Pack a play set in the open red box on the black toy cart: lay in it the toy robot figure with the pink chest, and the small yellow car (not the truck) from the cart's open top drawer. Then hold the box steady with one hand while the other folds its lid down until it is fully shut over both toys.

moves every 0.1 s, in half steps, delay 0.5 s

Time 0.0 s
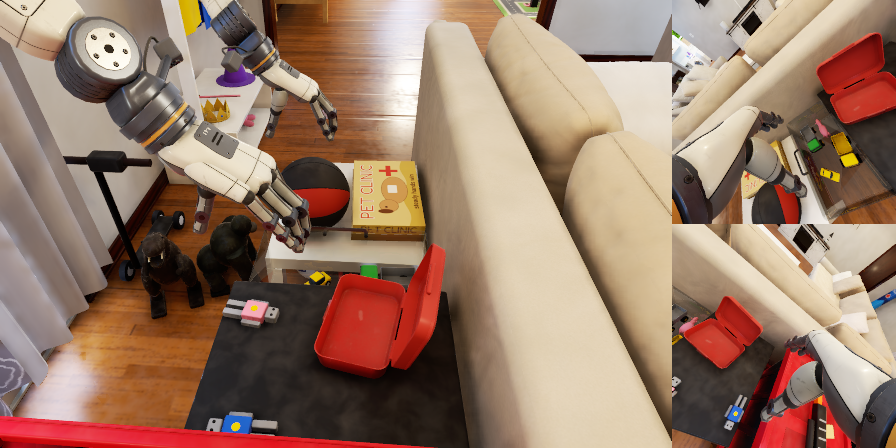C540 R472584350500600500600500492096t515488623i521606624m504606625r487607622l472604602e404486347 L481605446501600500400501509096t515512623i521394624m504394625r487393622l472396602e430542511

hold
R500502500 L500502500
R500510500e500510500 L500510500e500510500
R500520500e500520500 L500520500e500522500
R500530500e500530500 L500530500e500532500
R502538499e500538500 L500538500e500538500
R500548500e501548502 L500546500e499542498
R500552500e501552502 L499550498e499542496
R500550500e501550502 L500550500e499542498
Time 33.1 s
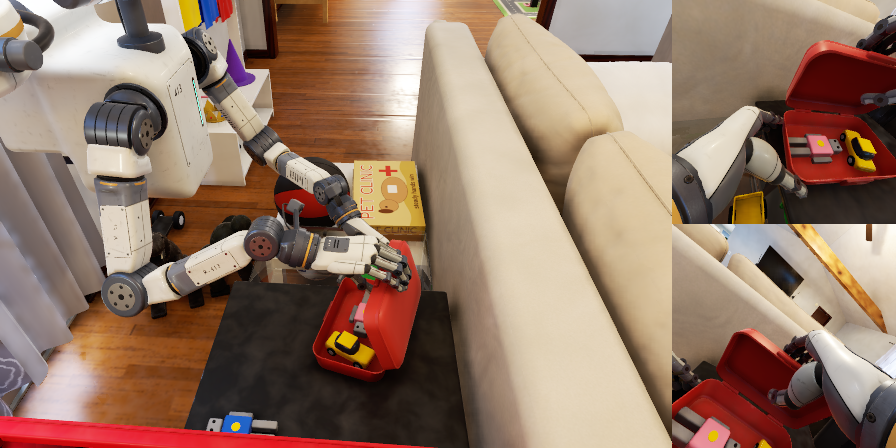C540 R517643384562578492578438490052t515513625i521580625m504581626r487581621l473583609e406646385 L515673411489564424401501515096t515512623i521394624m504394625r487393622l472396602e452645504

R485550505500492508500i500504500l500503499
R486540502501496510500 L499500498
R481526500500498508500
R479516498500498506500
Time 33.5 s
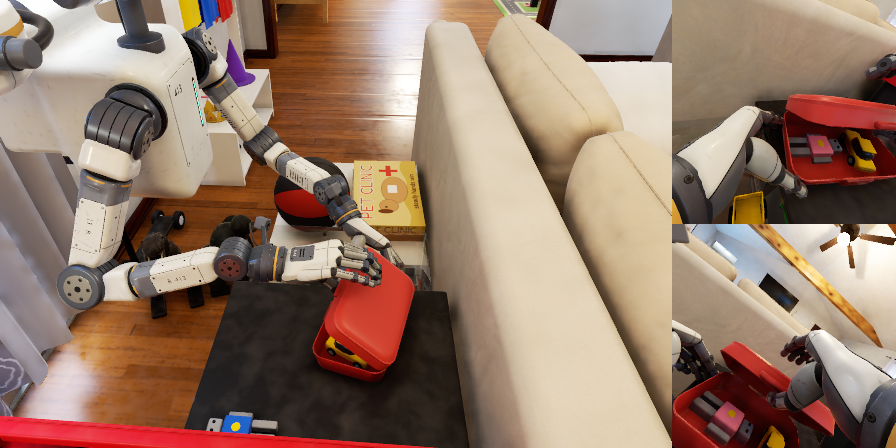C540 R506649389573569498569427499063t515508624i521586626m504586625r487587622l472589609e387641385 L515673411489564424401501515096t515512623i521394624m504394625r487393622l472396602e452645504

R481510500 Li500501500
R482510503499500503500 L501500497
R484510503
R487514504
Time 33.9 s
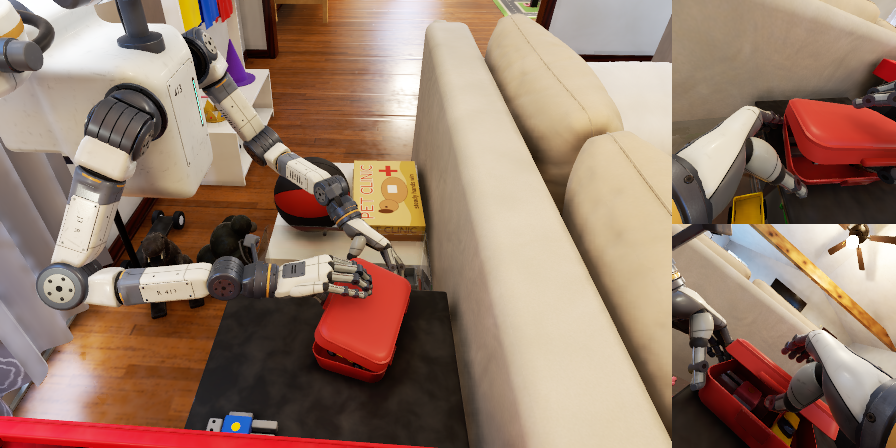C540 R502657390570571502571430502072t515503624i521590626m504590625r487591622l472591609e385639382 L515673411489564424401501515096t515512623i521394624m504394625r487393622l472396602e452644504

R489522504 Li500501501
R490526503
R492526502 L499500498i500501500
R496518501
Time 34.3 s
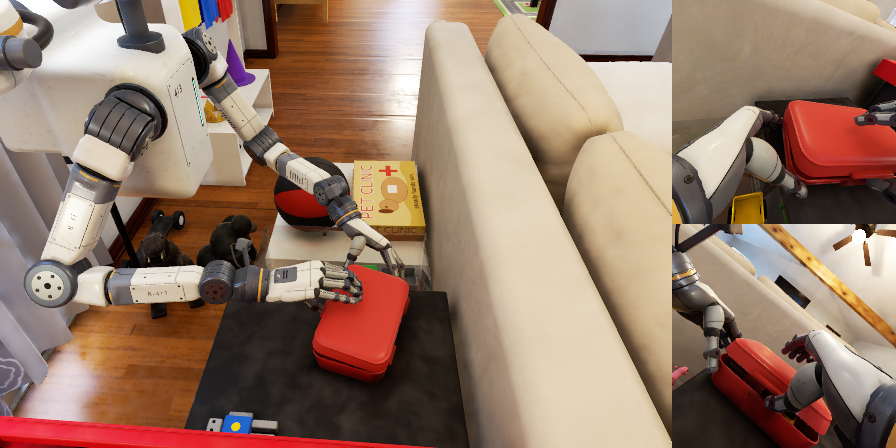C540 R497661390568573502573432503072t515503624i521590625m504590625r487591622l472591608e380637383 L515673411489564424401501515096t515512623i521394624m504394625r487393622l472396602e452644503

hold
L500500500i500502501
Li500505502
R498496501t500495500i500506500m500506500r500506500l500506498 L499498503i500506502
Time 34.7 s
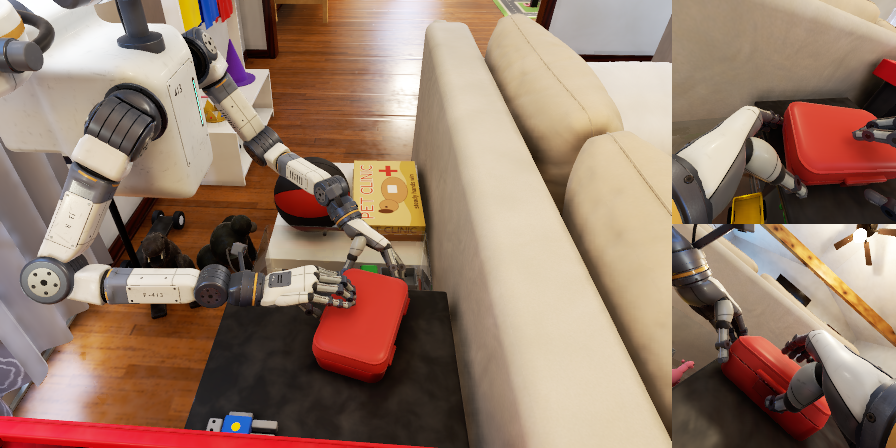C540 R495665391568573502573432503072t515503624i521590625m504590625r487591622l472591608e379637384 L515673411489564424401501515096t515512623i521395624m504394625r487393622l472396602e452644503

R492476502t500485499i500513500m500516500r500515500l500513494 L493492517i500505501
R487452504 L486484536
R494428502i500507499r500510500 L485468553i500497499
R506410498i500503499 L486452561i500495499
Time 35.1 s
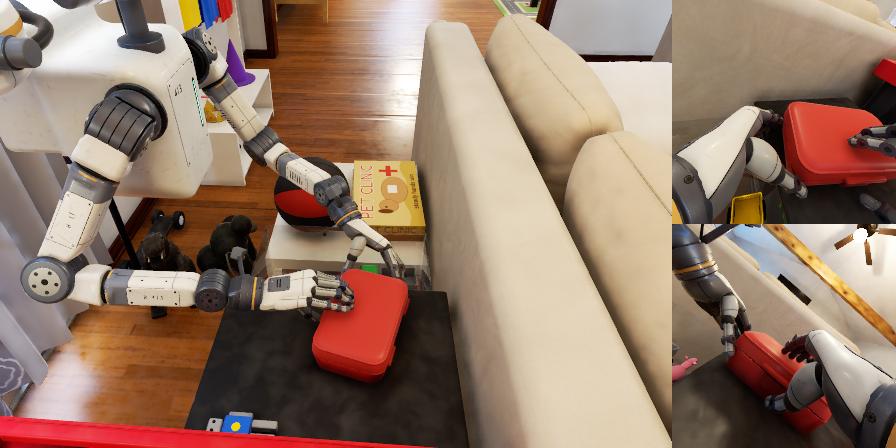C540 R495667391568573502573432503072t515503624i521590625m504590625r487591622l472591608e379637384 L515673411489564424401501515096t515512623i521395624m504394625r487393622l472396602e452644503

R515402495 L487440567i500495499
R520406496i500503499 L491434566i500497499
R516424497 L493436563
R510446497 L493440559e508476558
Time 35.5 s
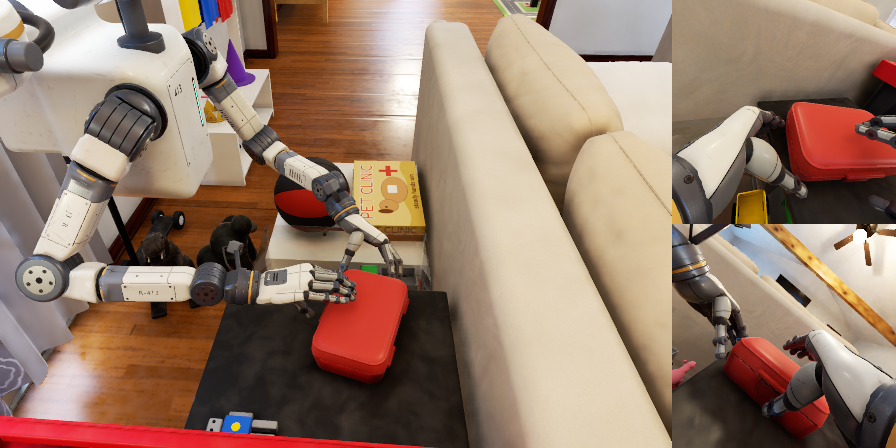C540 R493662391568573502573432503096t515491624i521602625m504603626r487603622l472601604e377635384 L514671415489564424401501515096t515512623i521401626m504394625r487393622l472396602e451645507

R506474498 L493452546i500499500
L496468528
R500500500 L498484515
hold
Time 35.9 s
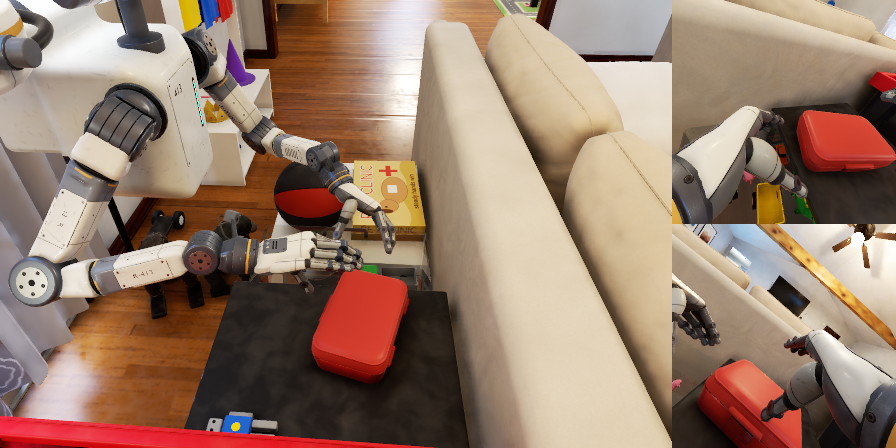C540 R496642391568574502574432503096t515488623i521605625m504606625r487607622l472604603e380634378 L511659428489565424401501515096t515512623i521395624m504394625r487393622l472396602e449644520

hold
hold
hold
hold
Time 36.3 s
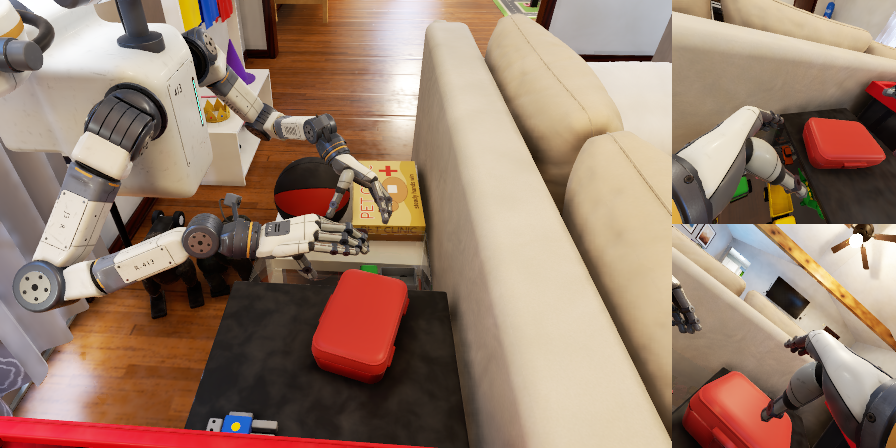C540 R497635390568574502574432503096t515488623i521606624m504606625r487607622l472604603e383633375 L509649439489565424401501515096t515512623i521394624m504394625r487393622l472396602e450640530

hold
hold
hold
hold
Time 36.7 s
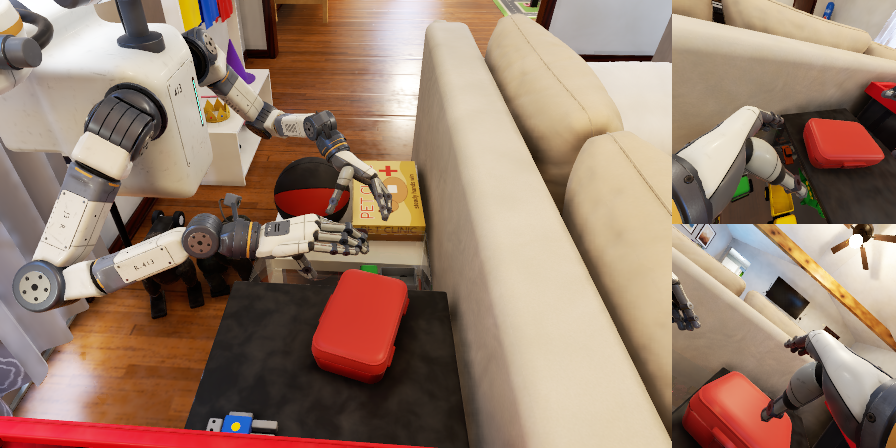C540 R497635390568574502573432503096t515488623i521606624m504606625r487607622l472604603e383633375 L509648439489564424401500515096t515512623i521394624m504394625r487393622l472396602e450640530

hold
hold
hold
hold
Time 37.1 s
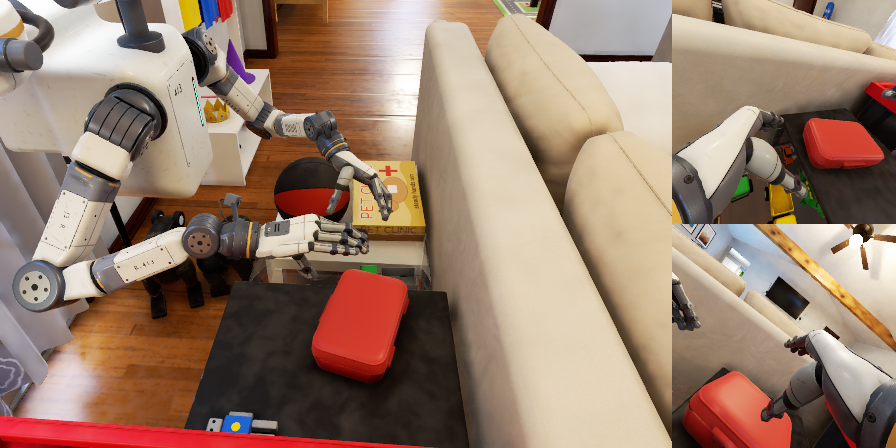C540 R497635390568574502573432503096t515488623i521606624m504606625r487607622l472604603e383633375 L509648439489564424401501515096t515512623i521394624m504394625r487393622l472396602e450640530

hold
hold
hold
hold
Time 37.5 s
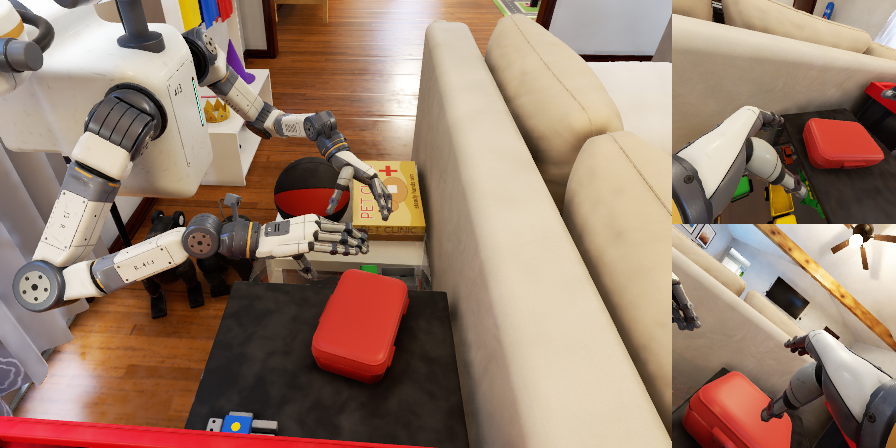C540 R497635390568574502573432503096t515488623i521606624m504606625r487607622l472604603e383633375 L509648439489564424401501515096t515512623i521394624m504394625r487393622l472396602e450640530

done
